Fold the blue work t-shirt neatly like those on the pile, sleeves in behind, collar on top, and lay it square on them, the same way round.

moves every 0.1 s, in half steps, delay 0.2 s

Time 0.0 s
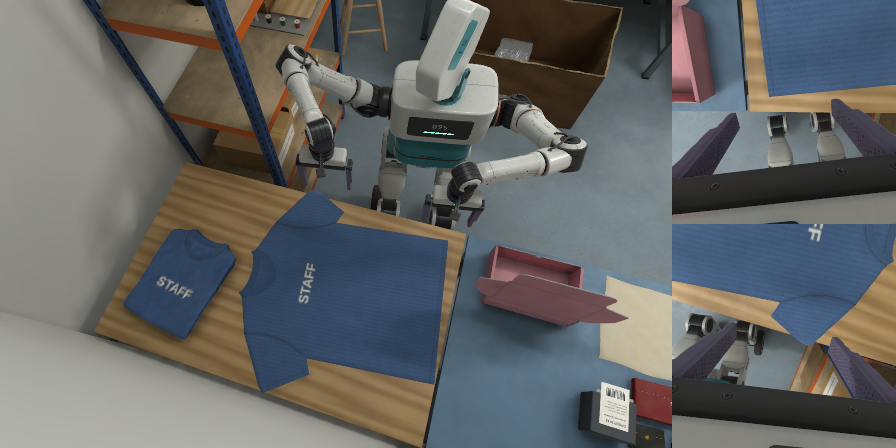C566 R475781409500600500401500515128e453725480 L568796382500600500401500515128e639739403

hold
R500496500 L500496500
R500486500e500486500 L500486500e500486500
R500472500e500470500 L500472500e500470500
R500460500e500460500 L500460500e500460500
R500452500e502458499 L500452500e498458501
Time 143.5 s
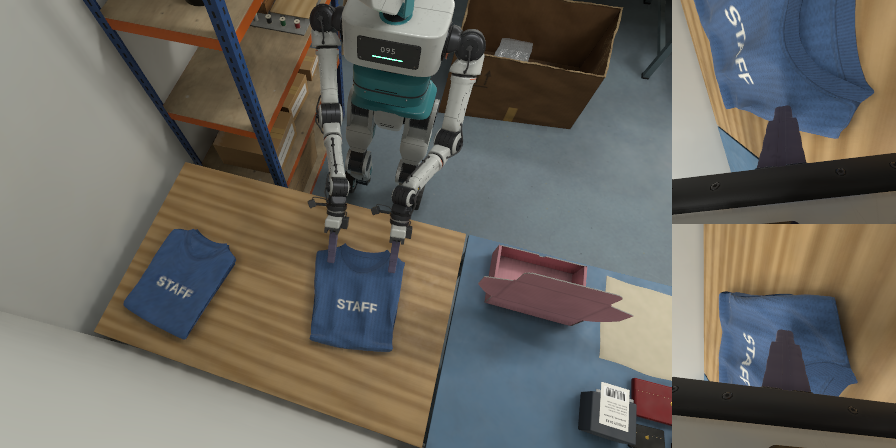C566 R474838364487570429513572568000e476792486 L527838354487569429513572568000e579803462

R500520500 L500518500
R502514499 L500514500
L500508500
R500502500 L500504500
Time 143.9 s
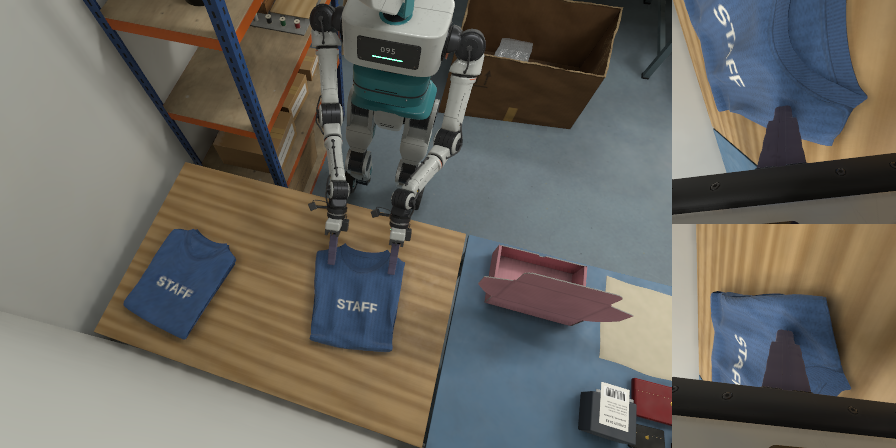C566 R474843364486570429513572568000e476792486 L526843354487570429513572568000e579803462

hold
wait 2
L500502500
R500504500 L500504500
R500506500
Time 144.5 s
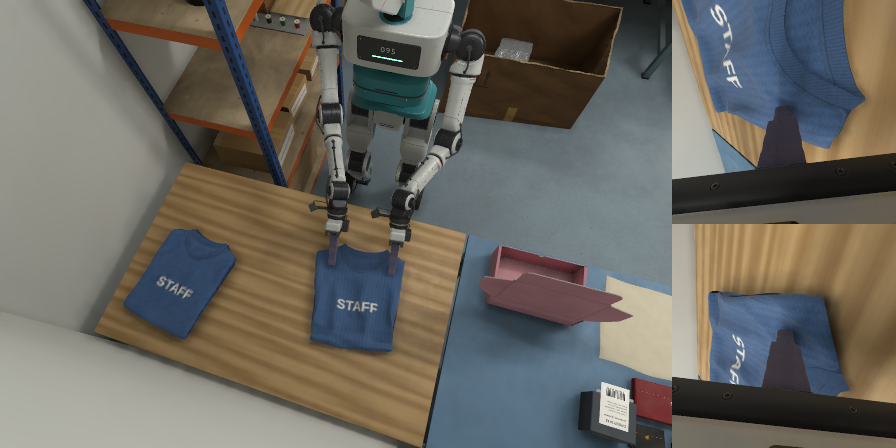C566 R474844364487570429513572568000e476792486 L526844354487569429513572568000e579803463

R500506500 L500504500
R500504500 L500504500
R500504500 L500506500
hold
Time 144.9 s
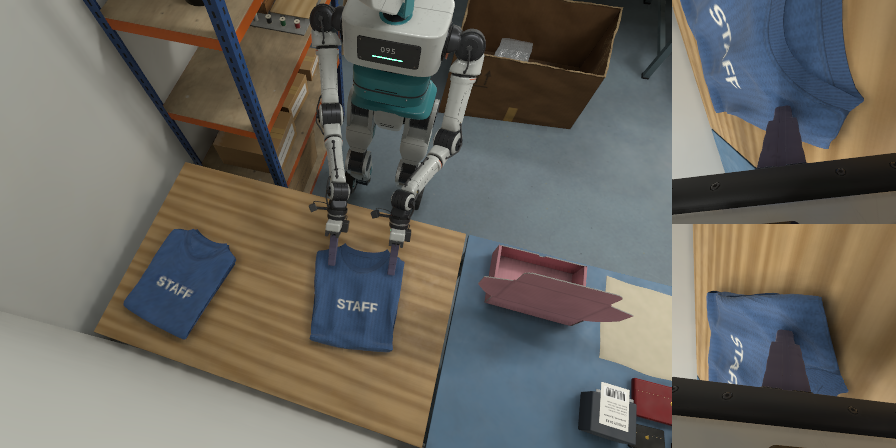C566 R474845364487570429513572568000e476792486 L526844354487569429513572568000e579803463

R500504500
L500502500
R500504500
L502504499
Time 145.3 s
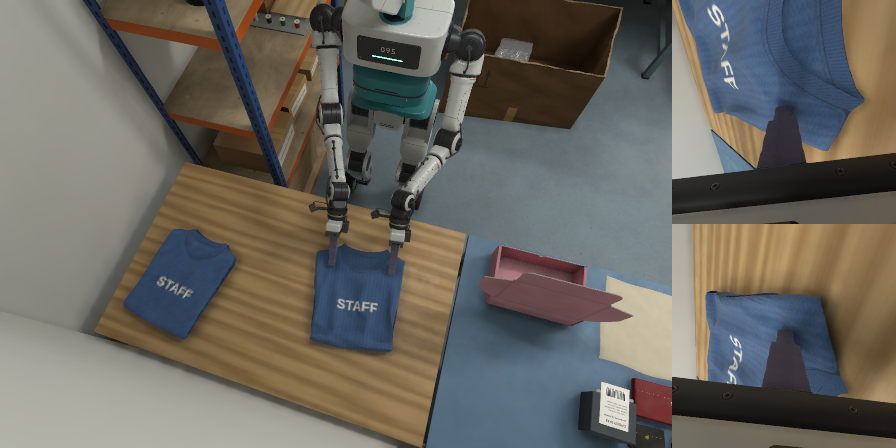C566 R474846364487569429513572568000e476792486 L526845354487569429513572568000e579804463

R500504500
hold
R500504500 L500504500
hold
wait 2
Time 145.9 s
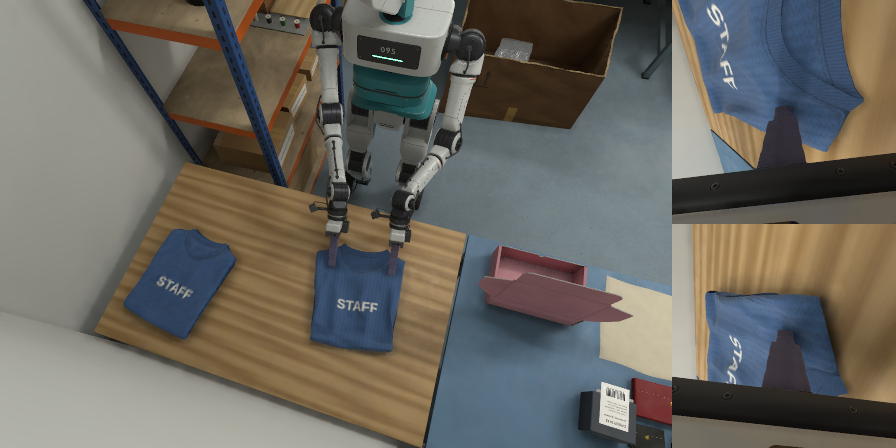C566 R474846364487569429513572568000e476792486 L526845354487569429513572568000e579804463

R500506500
L500504500502500499500
R499504503501498502500
R499506503 L502506499
R500506504502500499500 L502506503
R501506513 L503504512502502499500
R503508524502502499500 L504506518
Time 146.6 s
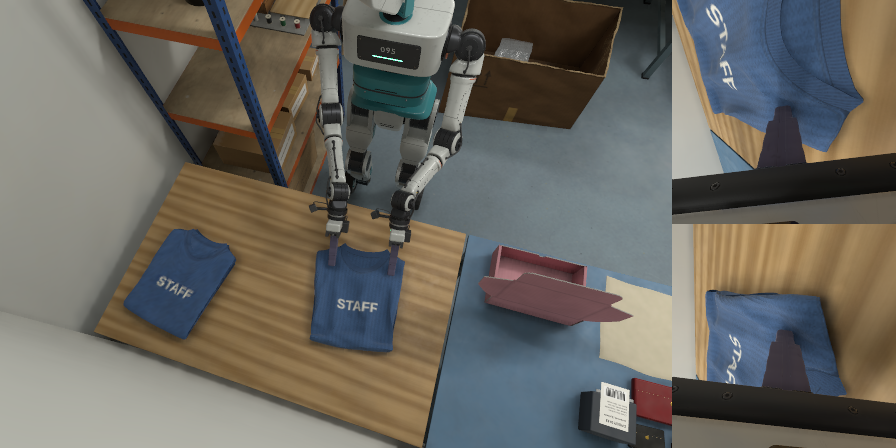C566 R474846364487569429512572568000e476792486 L526846354487570429513572568000e579803463

R506508529 L506506525
R507508534 L506506529500502500500
R506508536503502501500 L507508531
R505508539503504501500 L507508534502502499500
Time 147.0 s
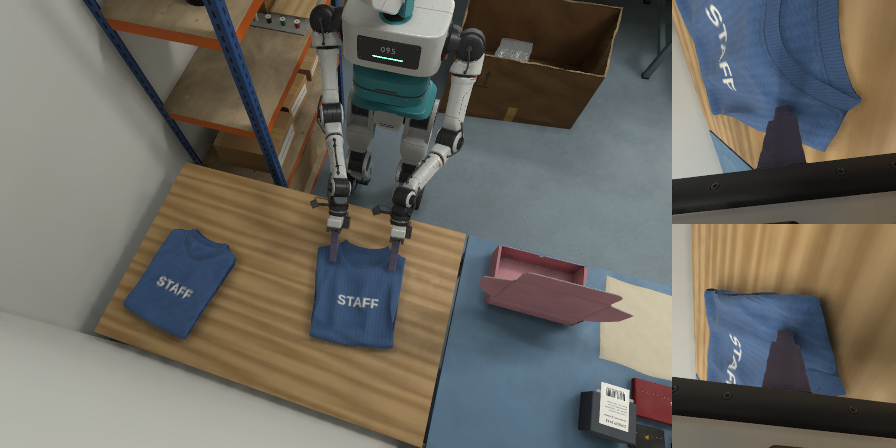C566 R476846369487569429513572568000e477797490 L527846358486570429514572568000e581806465

R507510541 L506508536
R506510543502502499500 L507510538502504499500
R507510545502504499500 L508510540
R508510547 L509508541
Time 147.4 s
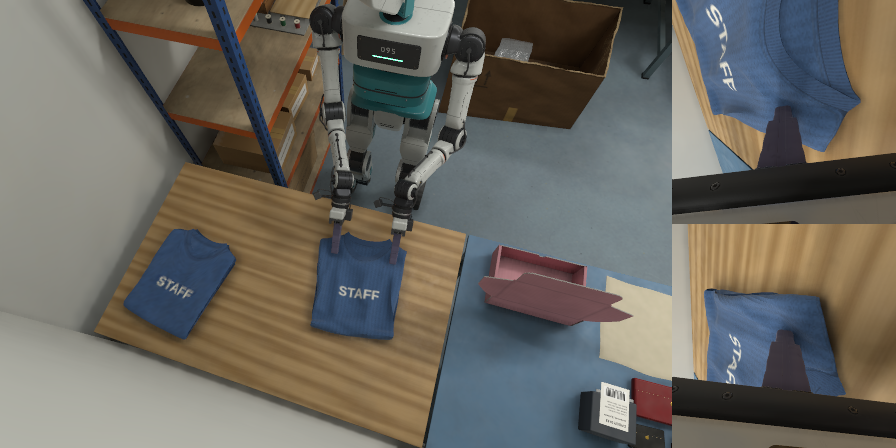C566 R477846377485569429514572568000e478803498 L529846365485569429515572568000e585809470

R509510549503504501500 L509510544504502500500
R507510550 L509510544503504498500
R510510550503504501500 L509510544502504499500
R510510550 L509510544
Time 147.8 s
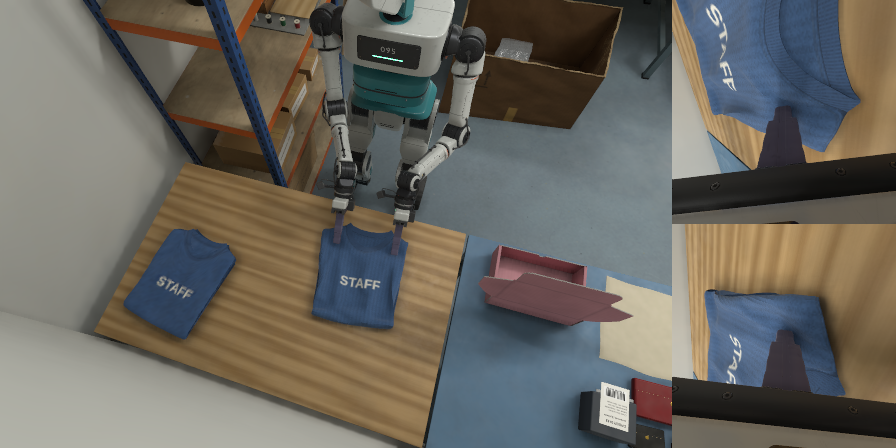C566 R479846386483569429516573567000e480809507 L530846374483569430516572567000e590812476

R510510550 L510510546503504498500
R508510551504504500500 L510510546503504498500
R500504500500500500500 L499502498500500500500
R500500500500500500500
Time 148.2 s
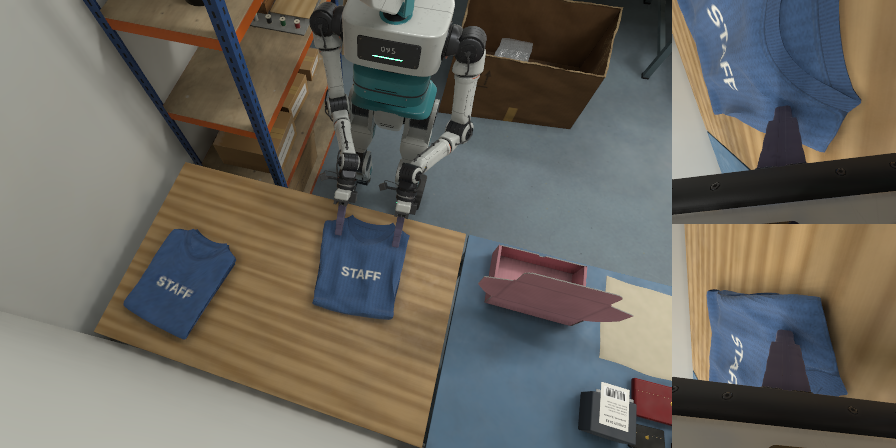C566 R480846393482568429516573566000e482813514 L532846380482569430517573567000e593815482

L500504500
hold
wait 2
R504500500e490500499
R507490496499500498500e469498491
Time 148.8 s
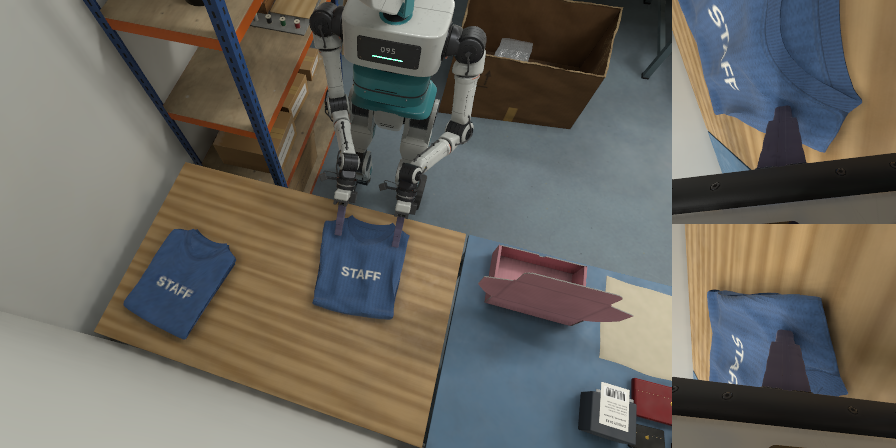C566 R480845393482568429516573566000e482813514 L531846380482568429517573566000e594815482

R505484490497498499500e444494483
R503488493e429490481
R497498502e427486482
R493504507502502499500e439486486
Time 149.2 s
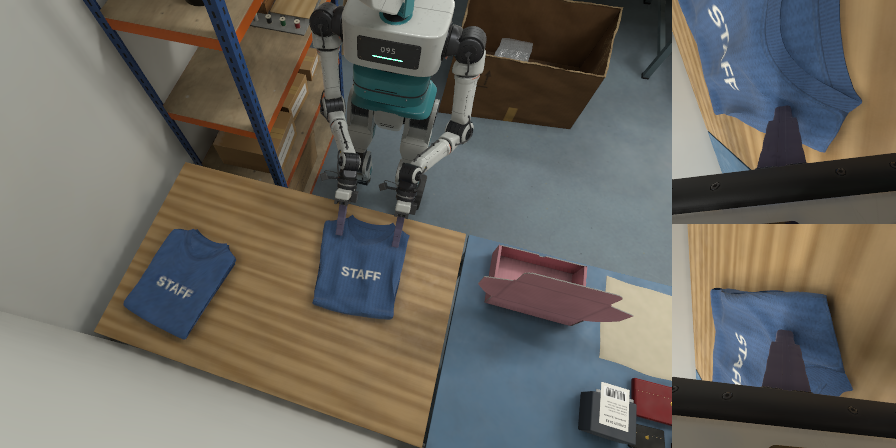C566 R481843392483567428516574565000e475812512 L531846380482568429517573566000e594815482

R494506506503502501500e463490490
R497502502
hold
hold
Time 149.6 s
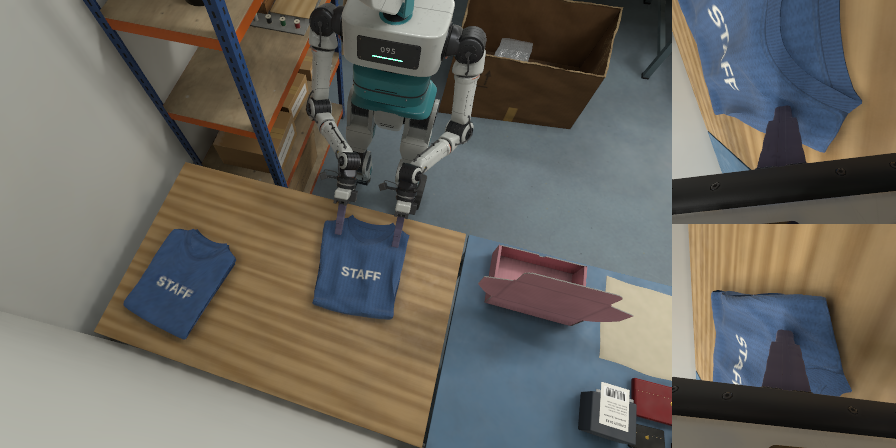C566 R480844393482568429516574566000e463809509 L531846380482568429517573566000e594815482

hold
R502506499
R502512499 L500506500
R500514500 L500508500
